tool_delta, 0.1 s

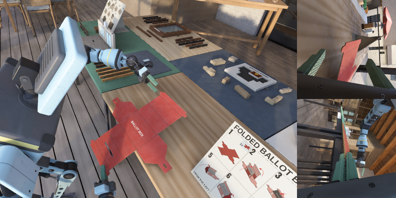R -150 856 483, -24 -13 96, -37 -90 -22, 3. L 90 656 889, 68 34 -65, -6 -85 -52, 90. Base. Camera 1587, 5 64 76, 100 -8 0

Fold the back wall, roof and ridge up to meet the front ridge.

R500500500500500500497 L499499510496500500500 B500500500
